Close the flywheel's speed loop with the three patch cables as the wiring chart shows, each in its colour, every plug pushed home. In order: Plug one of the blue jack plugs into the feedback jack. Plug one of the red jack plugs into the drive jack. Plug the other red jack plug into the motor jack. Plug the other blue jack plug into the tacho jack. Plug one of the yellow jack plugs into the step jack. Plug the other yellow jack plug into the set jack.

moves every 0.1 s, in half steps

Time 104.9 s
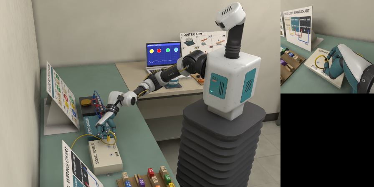C528 R473722551531571437411497454003t517533607i518557608m507545562r490543556l479542551e532691654

R510516498m500500501
R504508497
R502502498r499500500
hold
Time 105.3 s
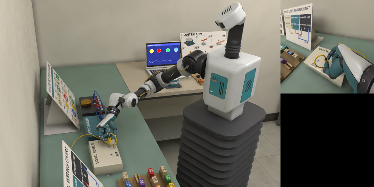C528 R473724551531571437411497454003t518533607i519557608m507545563r490543556l479542551e534693654

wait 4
R500498498
R500500498
hold
R502498498
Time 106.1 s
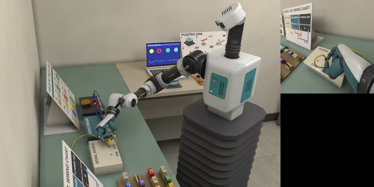C528 R473724551531571437411497454003t518533607i519557608m507545563r490543556l479542551e534694653

hold
hold
R498502498502496500500
R496508499502494500500
R498510498502490500500
